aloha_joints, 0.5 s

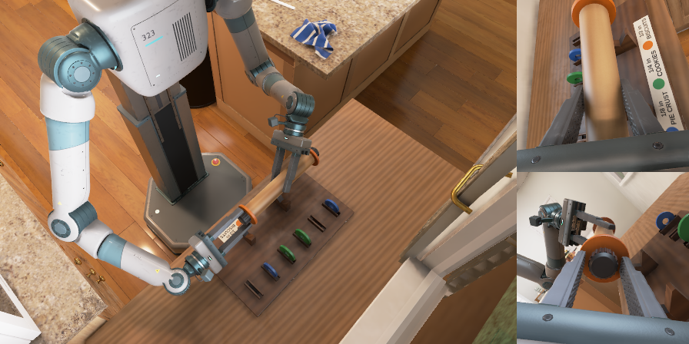R joints 12 34 -29 83 -50 71 -44, 488 -120 160, -1 100 1, 54 1 -84, 50. L joints 2 15 -16 124 -134 79 -72, 491 44 156, 34 -68 -64, -88 0 -47, 49. Torso joints 899. Base. Camera 839 -405 1248, -34 35 -87, 72 70 -1
[0.038, 0.256, -0.274, 2.158, -2.334, 1.381, -1.248, 0.38, 0.210, 0.602, -0.506, 1.455, -0.866, 1.241, -0.770, 0.39, 0.899, 0.000, 0.000, 0.000]

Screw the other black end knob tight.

[0.038, 0.257, -0.273, 2.160, -2.331, 1.381, -1.248, 0.30, 0.165, 0.510, -0.345, 1.449, -1.000, 1.347, -1.628, 0.39, 0.900, 0.000, 0.000, 0.000]
